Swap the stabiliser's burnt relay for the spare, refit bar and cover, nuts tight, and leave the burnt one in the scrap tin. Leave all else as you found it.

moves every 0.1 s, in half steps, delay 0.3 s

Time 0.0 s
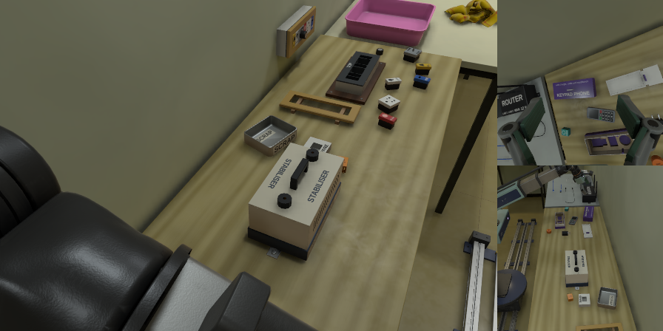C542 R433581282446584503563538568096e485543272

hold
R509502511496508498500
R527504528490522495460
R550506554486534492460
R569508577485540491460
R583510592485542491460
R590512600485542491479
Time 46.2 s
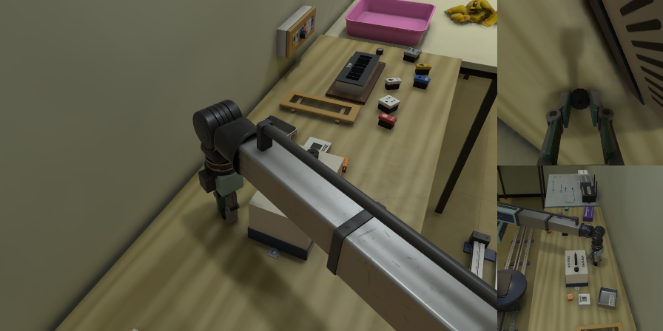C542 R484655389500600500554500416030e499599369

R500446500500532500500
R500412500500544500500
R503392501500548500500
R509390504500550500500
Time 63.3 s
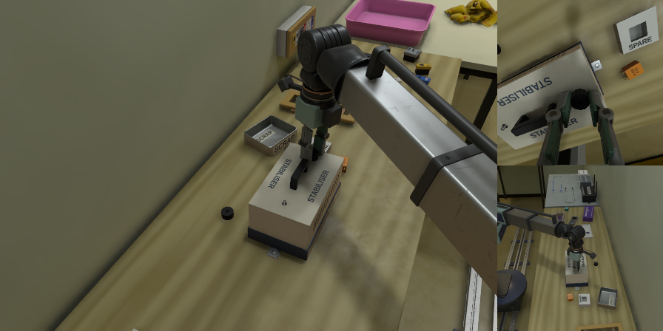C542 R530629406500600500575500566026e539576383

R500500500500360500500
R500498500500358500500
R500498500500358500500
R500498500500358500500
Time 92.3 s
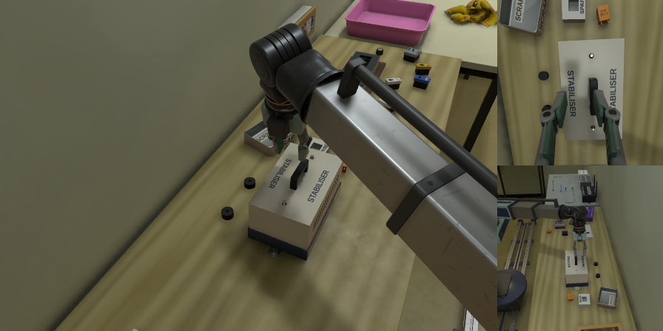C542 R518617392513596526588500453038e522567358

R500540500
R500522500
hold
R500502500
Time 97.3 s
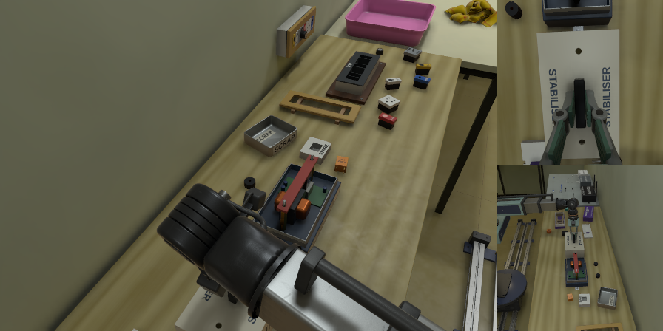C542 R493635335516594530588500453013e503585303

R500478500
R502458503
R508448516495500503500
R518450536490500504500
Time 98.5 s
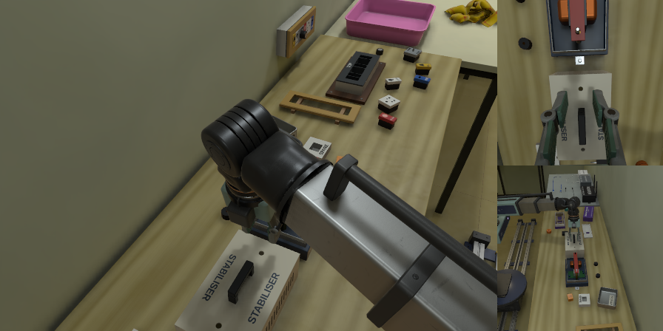C542 R503624354510598519588500453036e513573325

R560492611486500508500
R553500601486500508500
R539512575485500507500
R524524546487500506500
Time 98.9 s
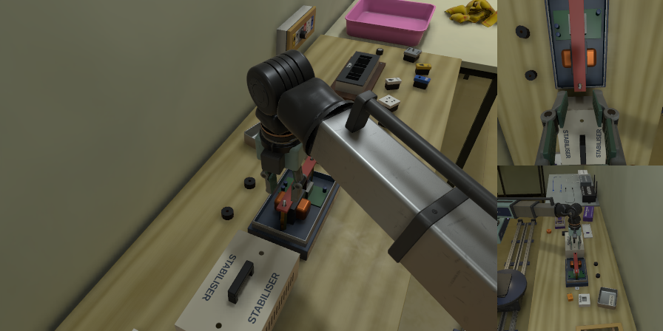C542 R513621374505599510588500453036e524570348

R511522521
hold
hold
R500500500
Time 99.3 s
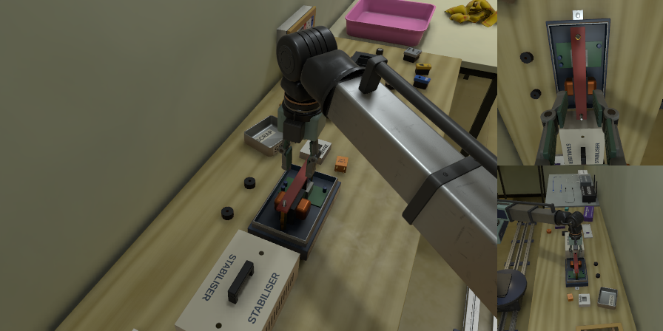C542 R521623388501600501588500453036e532570366

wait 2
R500516500
R500532500
R501542502
R501540502
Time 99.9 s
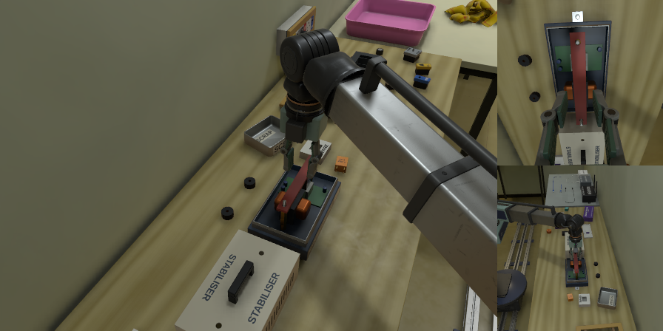C542 R522624389500600500588500453036e533572367

R500528500
R500518500
hold
hold
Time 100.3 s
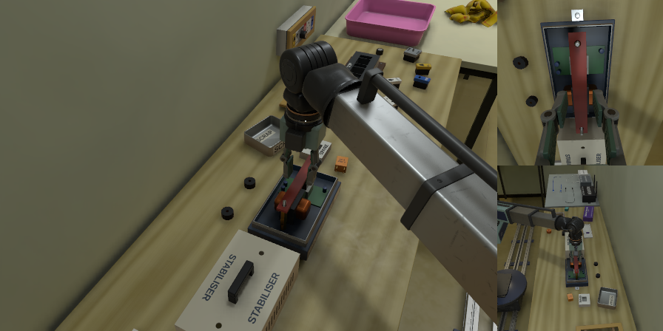C542 R522630390500600500588500453036e533577368

hold
R500500500500500500464
hold
hold
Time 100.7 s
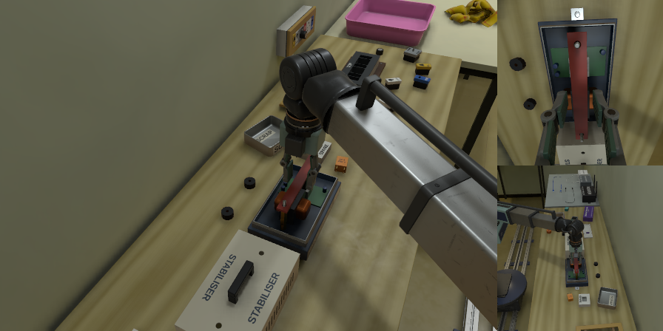C542 R522632390500600500588500453036e533579367

hold
hold
hold
R500494500
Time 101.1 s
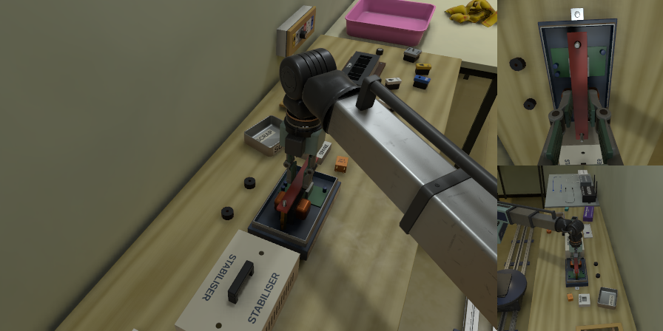C542 R522632390500600500588500453021e533579367

R500482500
R500466500
R501454497
R511454491
R525464480
R544484465
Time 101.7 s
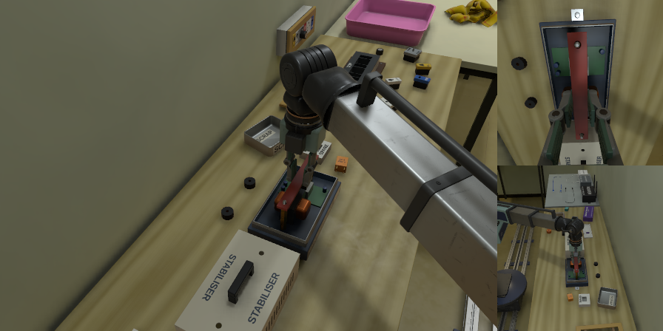C542 R522630390500600500588500453020e533577367

R559508451
R572528441
R577542438
R574550440
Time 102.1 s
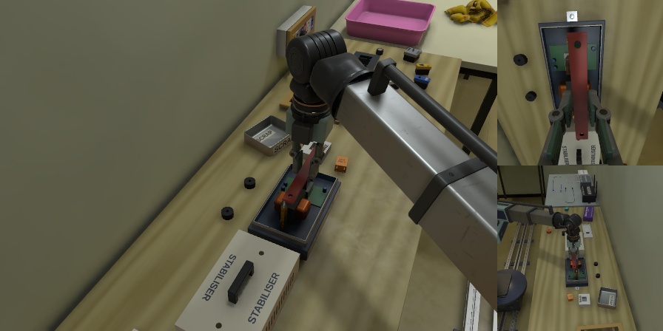C542 R525624387500600500588500453020e536571365

R563556449
R550564460
R536570471
R523578481
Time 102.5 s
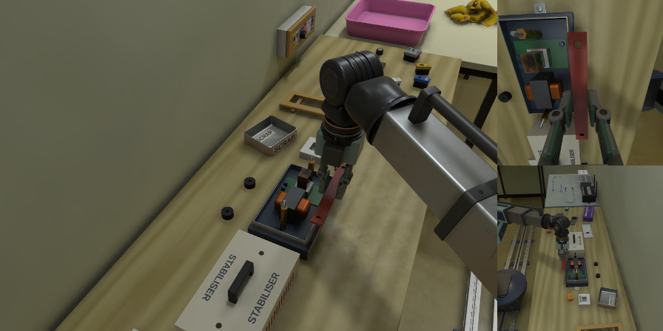C542 R537629377500600500588500453020e547576354

R514584489
R507580496
R503568498
R502550499
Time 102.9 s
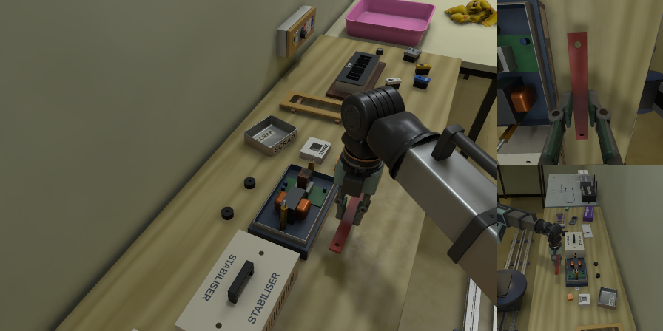C542 R544641371500600500588500453020e554587348

R500534500
R500520500
hold
hold
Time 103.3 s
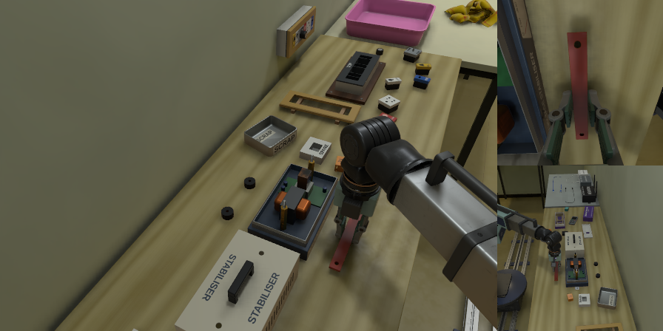C542 R545653370500600500588500453020e555597347

hold
R500502500500500500513
hold
hold
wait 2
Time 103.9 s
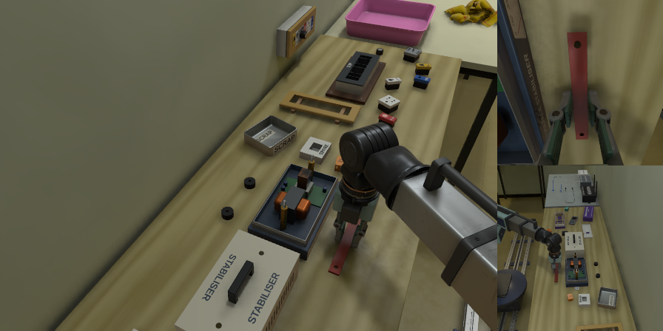C542 R545656370500600500588500453020e555599347

hold
R500488500502500499500
R500464500505500497500
R500432500510500496500
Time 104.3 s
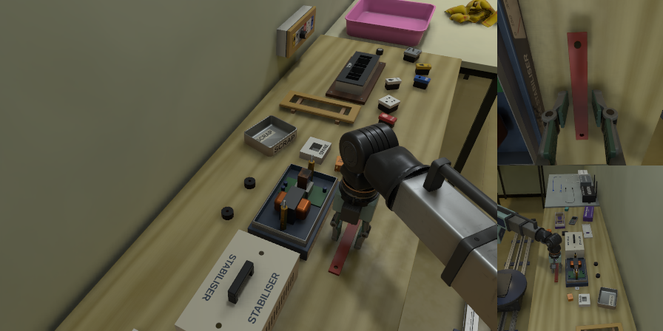C542 R545656370500600500588500453034e555599347

R501404502513500494500
R497394507515500493500
R490398514515500491500
R481416526515500491500
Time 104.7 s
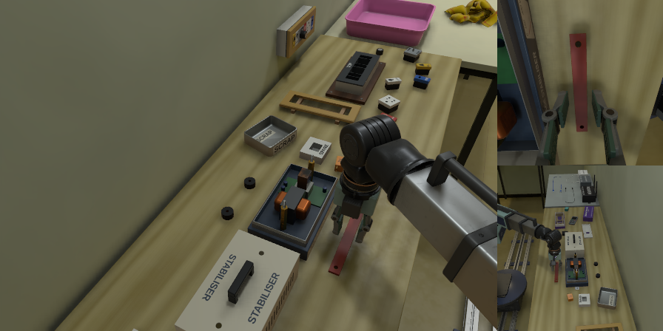C542 R545649370502600503588500453034e554595346

R471434537515500491500
R460452553516500492500
R447464570518500491500
R435474585518500491500
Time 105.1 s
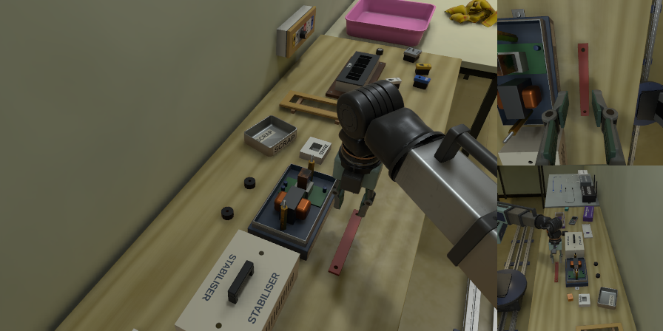C542 R544633373507599512588500453034e551581343

R425480596518500491500
R430488588516500492500
R444500570514500492500
R466506544510500494500
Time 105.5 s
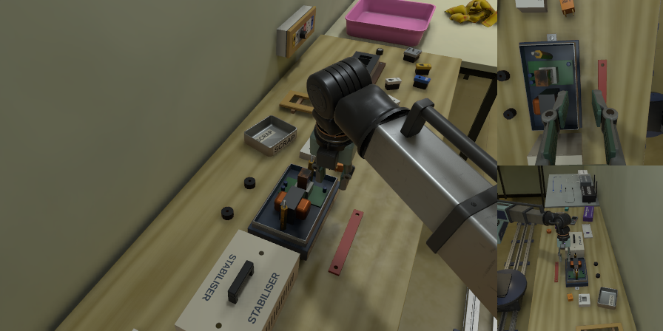C542 R535626385512597522588500453034e541576349

R483508522
hold
hold
hold
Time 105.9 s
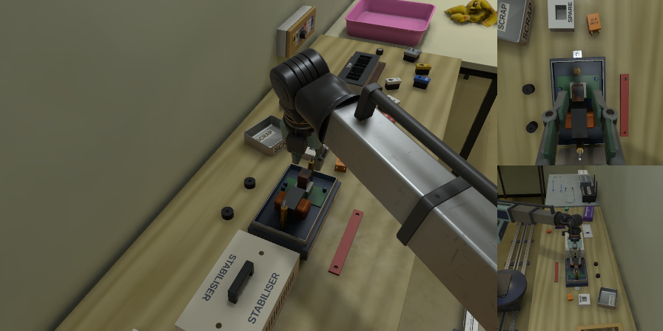C542 R526626396516594529588499453034e529576358

R500520500
R500540500
R500558500
R500562500
R502548499
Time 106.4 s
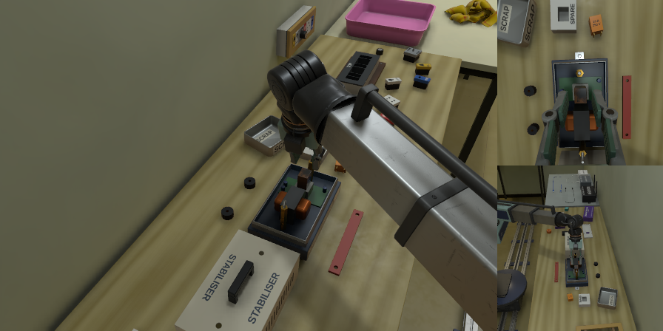C542 R525627397516594530588500453034e528577358

R500530500
R500514500
hold
hold
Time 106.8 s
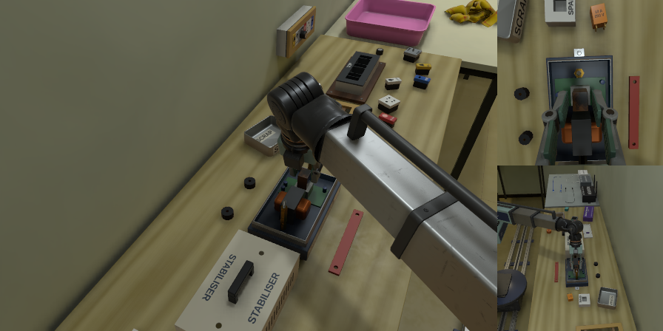C542 R525636397516594530588500453034e529585358

R500500500500500500466
hold
hold
hold
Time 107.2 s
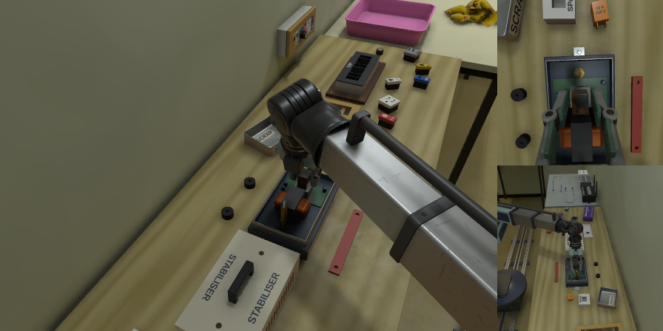C542 R525638397516594530588500453034e529587358

hold
hold
R500498500
R500494500
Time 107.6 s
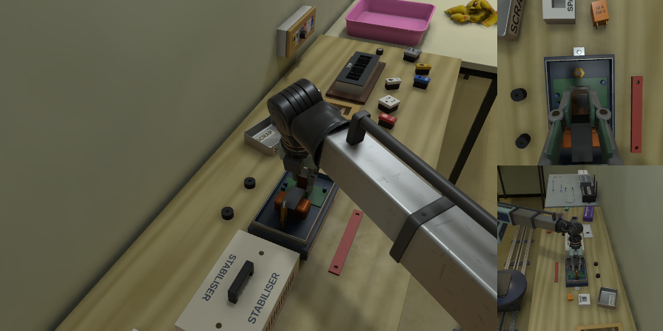C542 R525638397516594530588500453020e529587358

R500488500
R500484500
R500478500
R500472500
R500464500
R499448498
R499428498
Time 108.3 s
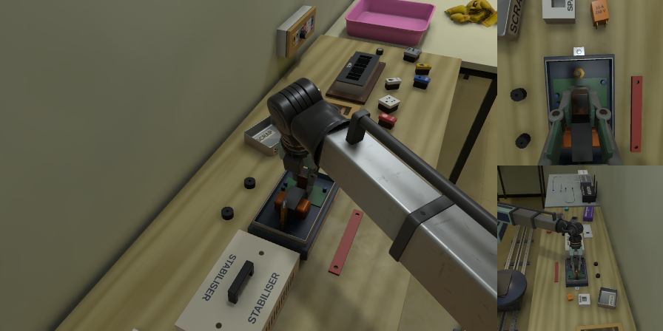C542 R525638397516594529588499453020e529586358

R500412500
R497422507
R494428518
R491438531
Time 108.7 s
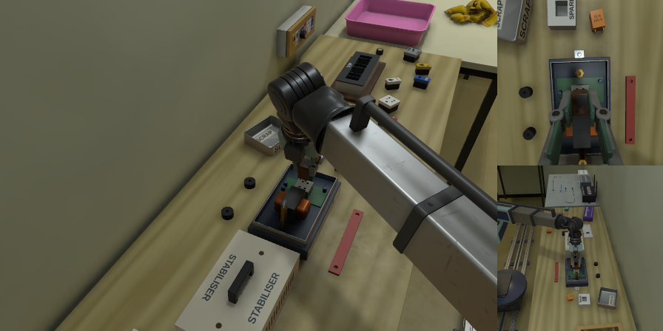C542 R525630397516594530588500453020e529581358

R484466550
R479492565
R472518583
R466536601
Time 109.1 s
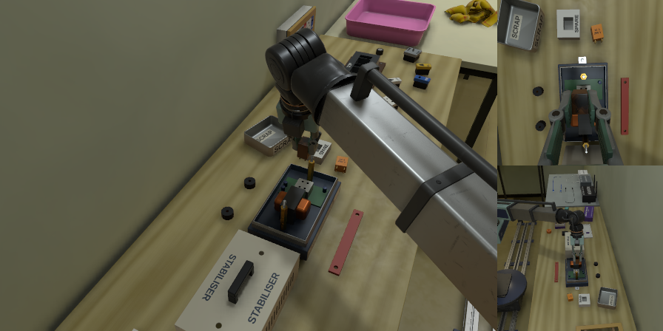C542 R524618400516594530588500453020e528570361

R460546614
R458550622
R456554623
R459552624
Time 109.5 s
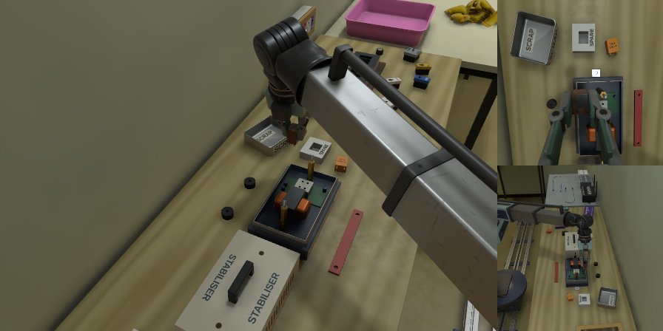C542 R520621414516594529588499453020e523570374

R462552620
R463550612
R470546589
R479540560
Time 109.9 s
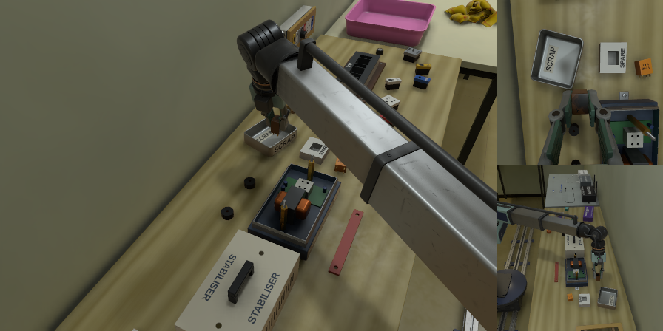C542 R512630435516594529588499453020e516578394

R488526531
R496512512
hold
hold
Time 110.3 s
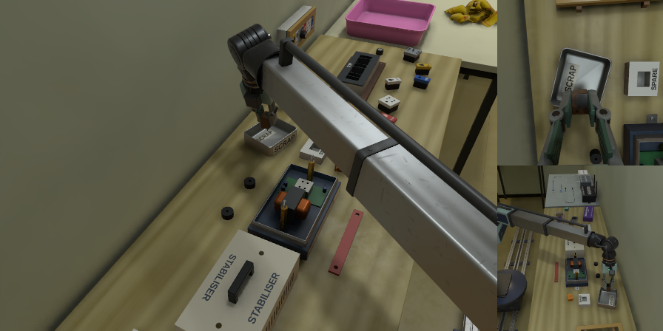C542 R508637450516594529588499453020e510585410

R502522499
R500542500
R500558500
R500556500
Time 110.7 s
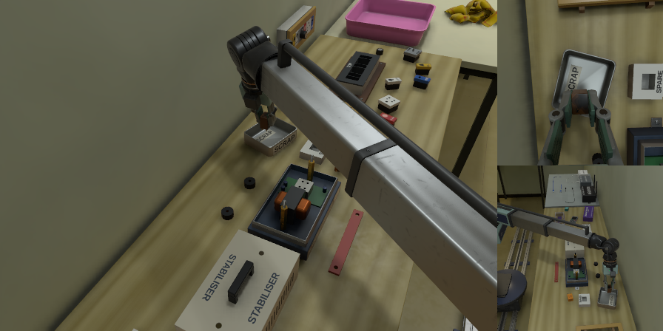C542 R507638451516594530588500453020e510586412

R500542500
R500528500
R500514500
hold
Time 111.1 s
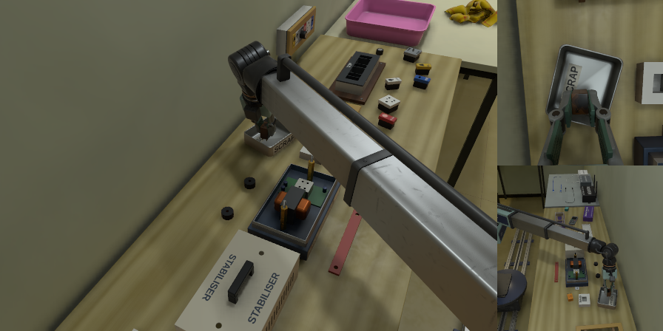C542 R507647451516594530588500453020e510593412

hold
R500502500
R500502500500500500510
R500500500500500500509
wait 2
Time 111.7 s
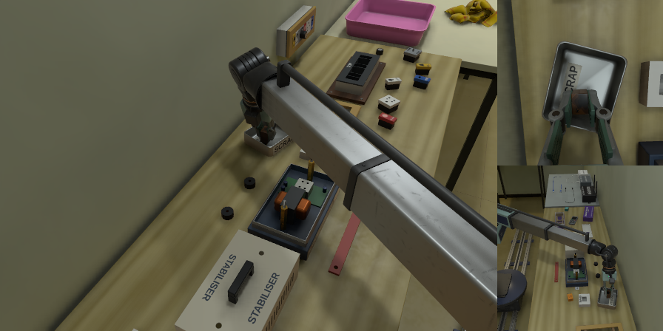C542 R508650451516594530588500453020e510596412

R500496500
R500476500
R500456500498502501504
R501446497497512507500
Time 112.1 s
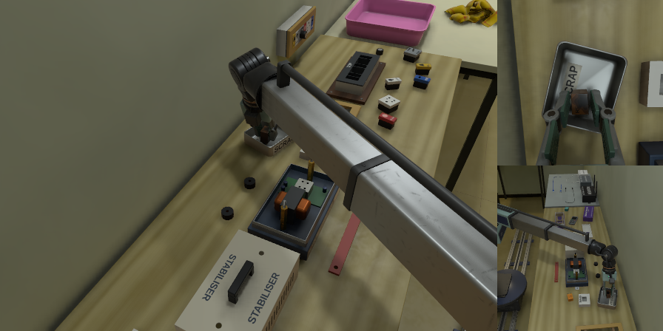C542 R508650451516594530588500453030e510597411

R504452495491526512500
R510464494489536516500
R518470491486542518500
R525478487486544518500
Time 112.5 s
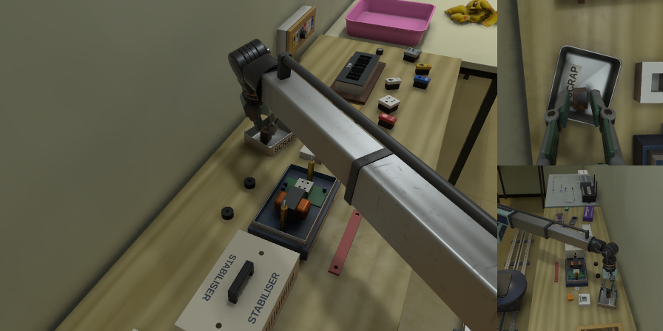C542 R507644451516594529588500452032e510591412

R532486483484544517500
R538492479484544517500
R546498476483544515500
R552502475484546512500
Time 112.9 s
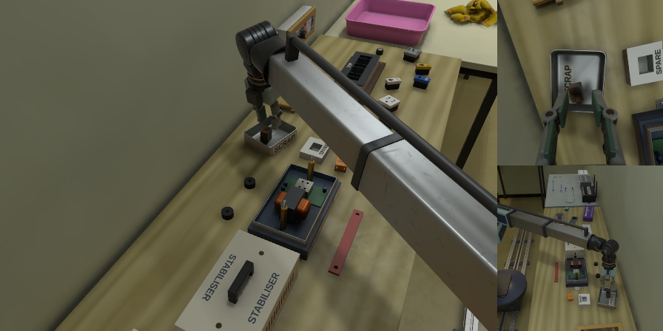C542 R510638449511597519574505433033e514585416

R556506472483546511500
R558508469482544509500
R563510468482544509500
R564510467481544507500
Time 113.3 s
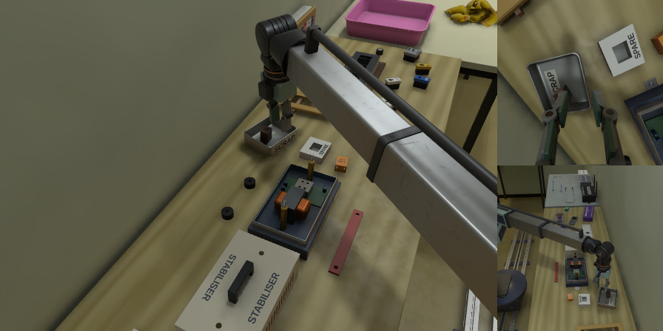C542 R517638445506600508554503416033e524583418

R564512467481546507500
R565510469480544505500
R564510467479544504500
R564510467478544502500
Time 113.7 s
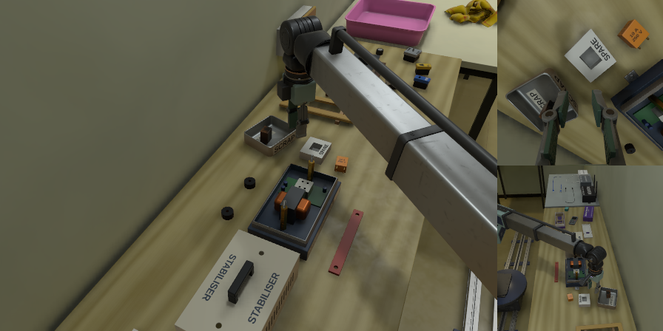C542 R527639440501600497530496405033e535584419

R564512467477544500500
R564512470477544500500
R559512470476544499500
R551510473477544498500
